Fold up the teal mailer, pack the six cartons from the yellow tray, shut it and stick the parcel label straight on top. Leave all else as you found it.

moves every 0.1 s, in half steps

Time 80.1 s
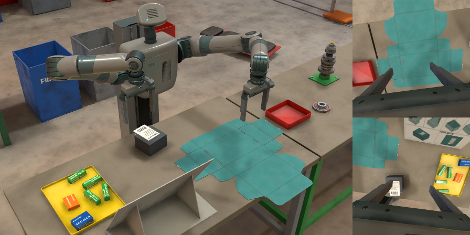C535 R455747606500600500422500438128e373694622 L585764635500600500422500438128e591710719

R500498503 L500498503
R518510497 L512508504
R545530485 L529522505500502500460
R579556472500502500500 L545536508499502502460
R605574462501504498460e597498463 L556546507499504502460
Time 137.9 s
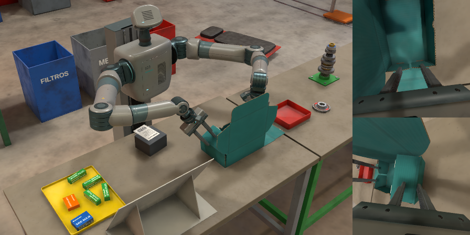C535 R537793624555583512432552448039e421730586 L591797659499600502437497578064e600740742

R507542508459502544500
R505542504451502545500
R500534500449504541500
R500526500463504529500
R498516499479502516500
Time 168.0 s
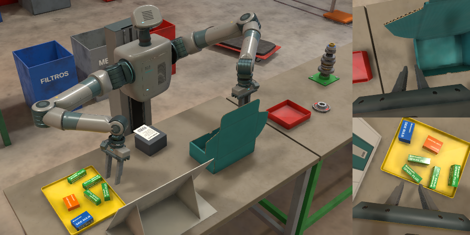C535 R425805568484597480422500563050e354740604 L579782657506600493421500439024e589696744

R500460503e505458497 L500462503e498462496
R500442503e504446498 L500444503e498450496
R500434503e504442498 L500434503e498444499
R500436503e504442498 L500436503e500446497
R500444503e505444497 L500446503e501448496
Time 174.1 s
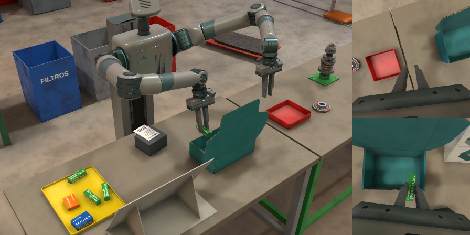C535 R532784631513597478417499445023e448703601 L611768682505600492413500450024e604694773

R675498580501476496500
R669516577
R655542572500496497500
R615586552
R572622532
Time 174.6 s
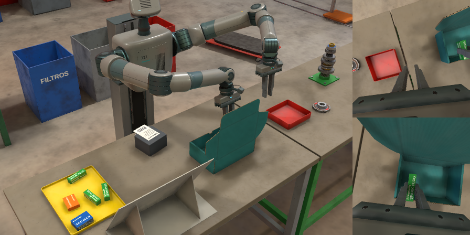C535 R563792645514597479421498439023e478711618 L611768683505600492413500450024e604693773

R531632512
R510620503e522576510
R500590500e509552505
R497560500e506538502
R497532500e502522501
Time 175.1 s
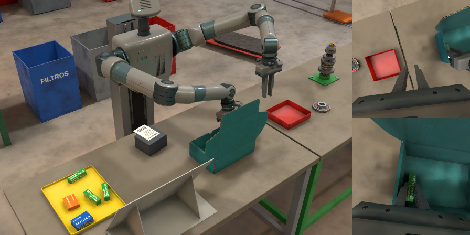C535 R566813646515597479421500439023e483724621 L610768682505600492413500450024e604694773

hold
R497504500
hold
hold
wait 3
R494498498 L494496498
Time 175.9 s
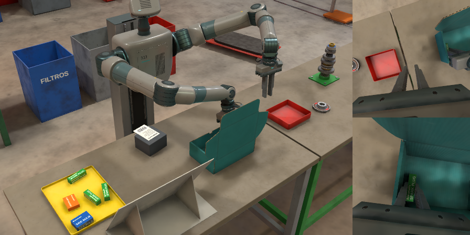C535 R566814646515597479421500439023e483725621 L610768682505600492413500450024e604693773

hold
R494498498 L494496498
hold
hold
R497498500500500500510
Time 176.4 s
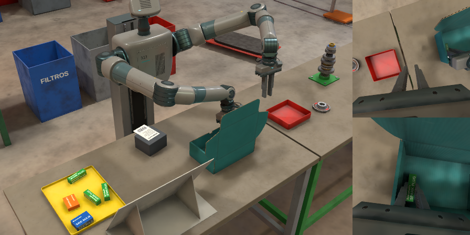C535 R565814646515597479421500439027e483725621 L610768682505600492413500450024e604693773

R497498500500500500509
R497496500
R497468500
R497424500
R485376493
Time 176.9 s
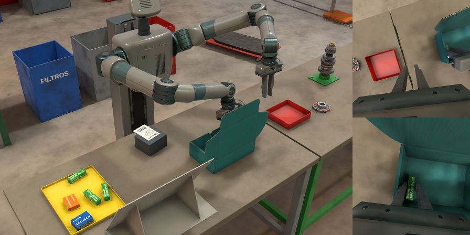C535 R565808646515597479421500439032e483723621 L610768682505600492413500450024e604693773

R469346485
R426364461
R382406436
R346454414500508500500
R328484402500518500540
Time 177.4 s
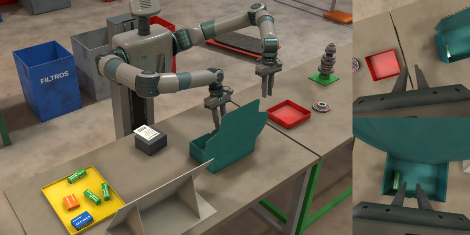C535 R546786635516596479420500441032e465707610 L610768682505600492413500450024e604693772

R320498401502534501540
R320504401502546501540e345492437
R319506402502556501540
R318506401500560503540
R315506401500562503529
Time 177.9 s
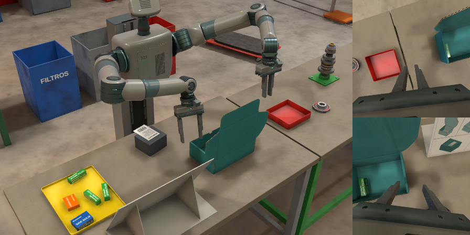C535 R510787614508596475404501471092e432705595 L610768682505600492413500450024e604693773

R316506400500562503500e334510476
R316506400500562503500e331514487
R318506401500562503500e332514498
R316506403500560503500e333520509
R318504404500560503500e337520520
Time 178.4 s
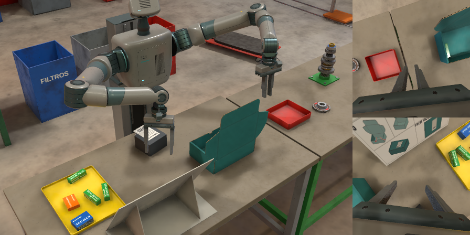C535 R472788592497597475401501515099e396708593 L610768682505600492413500450024e604693773

R318504404499560502500e342528529
R319504405499562502500e352530537
R319504405499562502500e362532543
R319504405499562502500e374532547
R319504405499560502500e389534549
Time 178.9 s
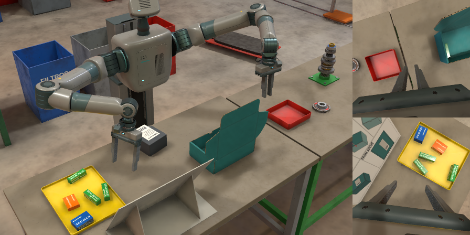C535 R435789572486597479417501556099e364714601 L610767682505600492413500450024e604693773

R319506405499560502500e401534549
R319504405499560502500e417532546
R321504407499560502500e434526540
R324504406499546502500
R330506408499528502500
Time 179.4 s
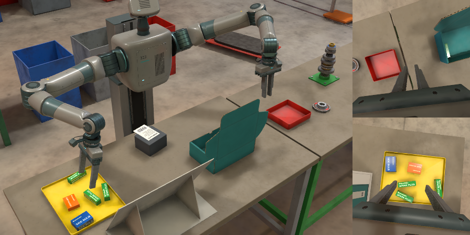C535 R399790552479597486445500583099e345720610 L610768682505600492413500450024e604693773

R365524429
R411548454
R456550478
R483534492
hold
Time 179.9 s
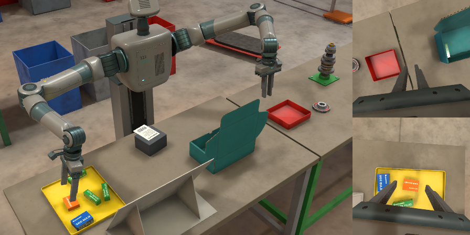C535 R384798544478597487447500585099e340725614 L610767682505600492413500450024e604693772

R499500502499500502500
hold
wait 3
R503496503
R505496504
hold
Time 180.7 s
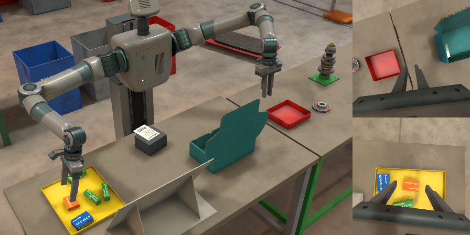C535 R384798544478597486447500585099e340725614 L610767682505600492413500450024e604693772

hold
R500498503
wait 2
R500520503
R500542503
R499562502
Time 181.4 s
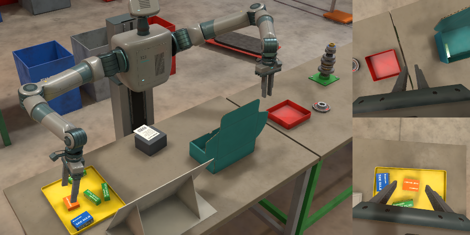C535 R384801544478597486447500585099e340725614 L610767682505600492413500450024e604693772

R499566502
R499562502
R500554503e512504492
R500534503
R500514503498500499460
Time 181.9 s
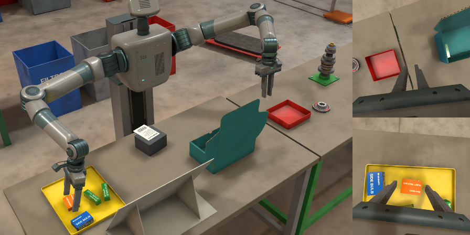C535 R384814544478597487447500585099e342727612 L610767682505600492413500450024e604693772

R500502503500500500460
R500498503500500500460
R500498503500500500490
R500498503500500500490
R500498503498500499490
hold
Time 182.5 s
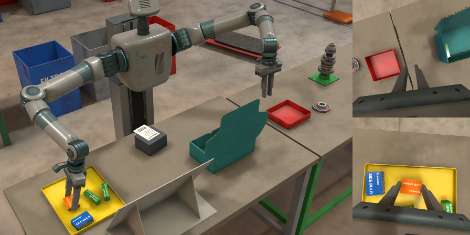C535 R384814544478597487447500585069e342727612 L610767682505600492413500450024e604693772

hold
R502498501500500500500
hold
hold
hold
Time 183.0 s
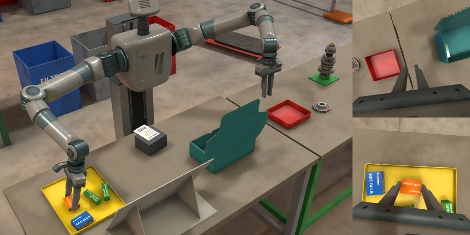C535 R384814544478597487447500585069e342727612 L610767682505600492413500450024e604693772

hold
R499462502
R500422503
R511376506
R526358516500498500500
R567374531502484501500
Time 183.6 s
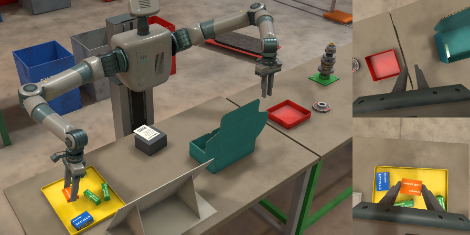C535 R386798544479597486447501585069e340725614 L610767682505600492413501450024e604693772

R611406551502468501500e534464476
R646446564500454503500e552464465
R665472572500448500500e565464458
R671488574500446500500e573470454
R673494576501446498500e587472450
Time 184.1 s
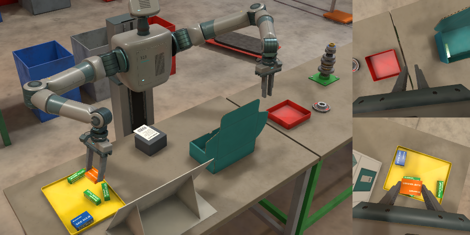C535 R414786556482596480425500566069e349718608 L610767682505600492413500450024e604693772

R673496578501446498500e598470448
R673498578501444498500e607466450
R676496578501444498500
R676496578501444498500
R676496578501444498500
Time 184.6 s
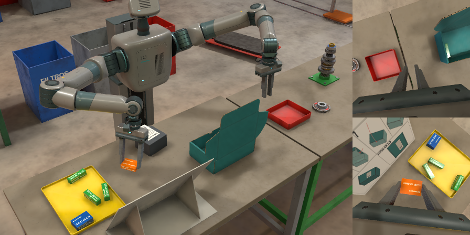C535 R450785572491596475405500531069e372711598 L610768682505600492413501450024e604693772

R674496577501446498500e641476465
R673498578501446498500e648478473
R673496578501446498500e652480481
R673496578501444498500e652486490
R673496578501444498500e653492498
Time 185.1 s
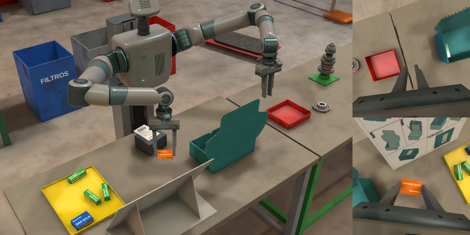C535 R486784588501596474400499492069e403706593 L610768682505600492413500450024e604693773

R673494578501444498500e654496506
R673494578501446498500e655500515
R673494578500446497500e653504524
R672496580500446497500e651508532
R670496579500452497500e651510542
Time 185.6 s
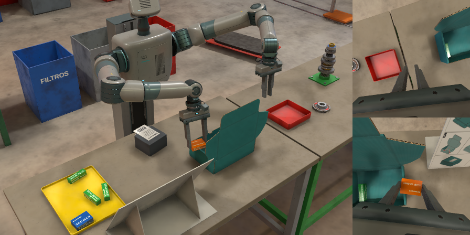C535 R523784605511597477411499454069e435705596 L610768682505600492413500450024e604693773

R670494579500462497500
R669494577500476497500
R667498576
R660520573
R643552565
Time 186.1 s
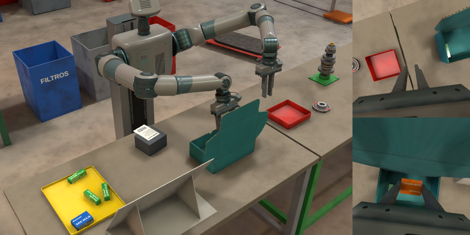C535 R559784621515597480421499439069e467708611 L610768682505600492413500450024e604693773

R603594545
R560624525
R524628509
R504614501
R497582497
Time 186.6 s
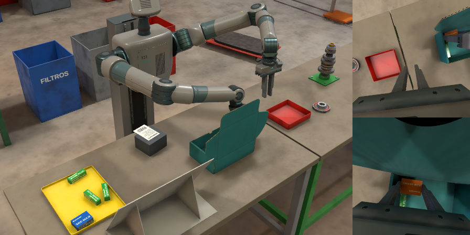C535 R573807628515597480421500439069e482724620 L610768682505600492413500450024e604693772

R496554499
R497528500
hold
hold
hold
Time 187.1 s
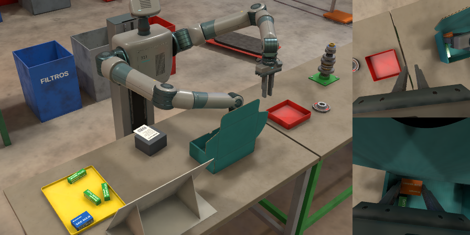C535 R573814628516597479421500439069e482728620 L610768682505600492413500450024e604693773

hold
hold
R496498499
R494498498
hold
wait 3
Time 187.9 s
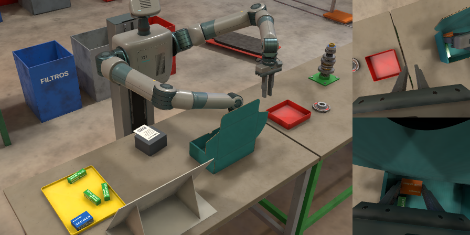C535 R572814627516597479421500439069e482728620 L610768682505600492413500450024e604693773

R497498500500500500510
R497498500500500500509
hold
hold
R496478502
R497440500
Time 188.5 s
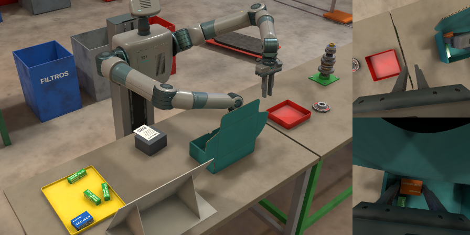C535 R572814627516597479421500439078e482728620 L610768682505600492413500450024e604693773

R490392497
R478356490
R443354475
R397390453e407422440
R356436433500502500460
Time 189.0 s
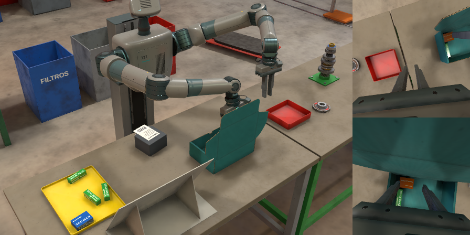C535 R565789624516596479421500439078e473712614 L610768682505600492413500450024e604693773

R331476420502506501500
R322496415502512501500
R319504415502514501500
R318506417502516501500
R318506417500516503500e327502453
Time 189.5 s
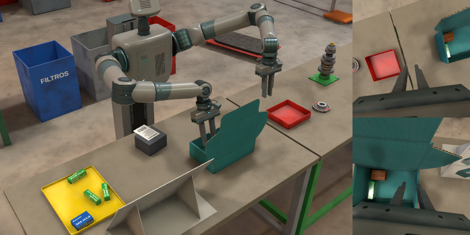C535 R530786606516596478417501444038e439708597 L610768682505600492413500450024e604693773

R316508416500516503500e327504466
R317508414500516503500e327508478
R319508415500516503500e324516489
R318508417502516501500e324520502
R319506418502516501500e327520514
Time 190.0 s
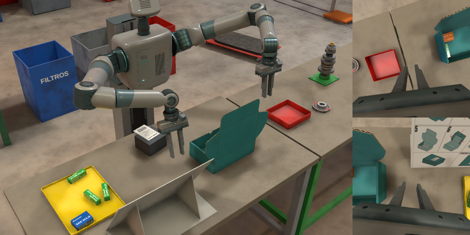C535 R493788588513596477411500454038e401710592 L610768682505600492413500450024e604693773

R318504417502516501500
R321504417499516502500
R321504417499516502500
R322506418499514502500e358534552
R322504418500516503500e365532558
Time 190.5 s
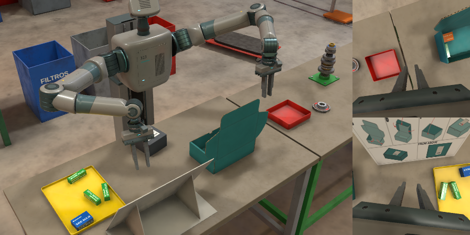C535 R456789570510597476407501464038e365716600 L610767682505600492413500450024e604693773

R324504419500514503500e381528561
R328506420e394534561
R354518433499506502500e415528554
R398542454
R446552477
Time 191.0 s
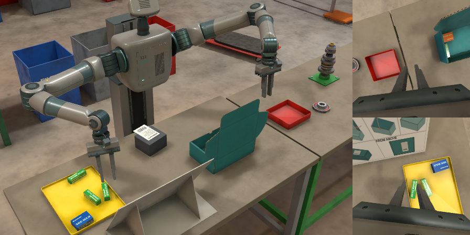C535 R423793554508597476405501470038e343722612 L610767682505600492413500450024e604693773

R481540492
hold
hold
hold
hold
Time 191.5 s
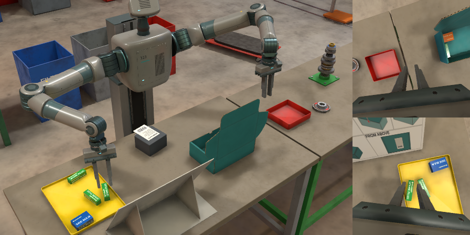C535 R421798553507597475404500471038e342724612 L610767682505600492413500450024e604693772

R499498502
R500498503
R502498504
R502498504
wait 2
R500520503500500500493
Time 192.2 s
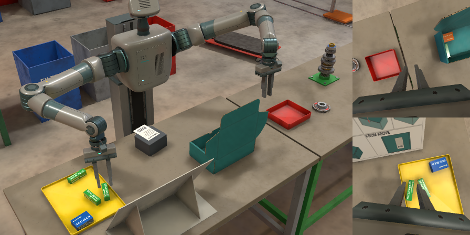C535 R421798553507597475404500471038e342724612 L610767682505600492413500450024e604693772

R500544503
R499562504
R497568503
R499562502
R499552502
